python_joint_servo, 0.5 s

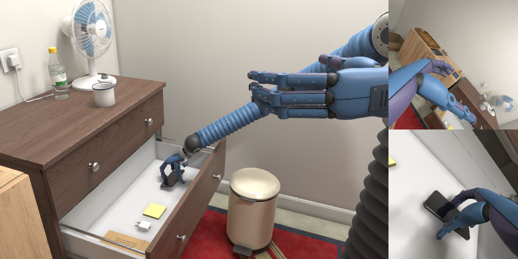R joints -1 54 -12 66 28 -35 54, 511 -852 385, -1 2 -100, 71 -71 -2, 80, tips 14 -2 144, 23 92 143, 6 93 143, -9 35 58. L joints 40 13 -15 134 43 -75 97, 608 -8 1179, 12 -99 -10, -99 -13 10, 116, tips 15 27 139, 23 -111 142, 6 -111 142, -11 -111 137. Torso joints 315. Camera 921 355 1315, -35 -82 -46, -92 39 0
right.servo_j([-0.015, 0.946, -0.216, 1.160, 0.493, -0.604, 0.941])
right.gripper.move(0.080)
right.move_thumb(0.014, -0.002, 0.144)
right.move_index(0.023, 0.092, 0.143)
right.move_middle(0.006, 0.093, 0.143)
right.move_ring(-0.009, 0.035, 0.058)
left.servo_j([0.692, 0.235, -0.267, 2.338, 0.742, -1.306, 1.697])
left.gripper.move(0.116)
left.move_thumb(0.015, 0.027, 0.139)
left.move_index(0.023, -0.111, 0.142)
left.move_middle(0.006, -0.111, 0.142)
left.move_ring(-0.011, -0.111, 0.137)
torso.move(0.315)

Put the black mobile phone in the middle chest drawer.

right.servo_j([-0.011, 0.937, -0.216, 1.150, 0.482, -0.597, 0.942])
right.gripper.move(0.089)
right.move_thumb(0.014, -0.008, 0.143)
right.move_index(0.023, 0.098, 0.143)
right.move_middle(0.007, 0.098, 0.143)
right.move_ring(-0.009, 0.035, 0.059)
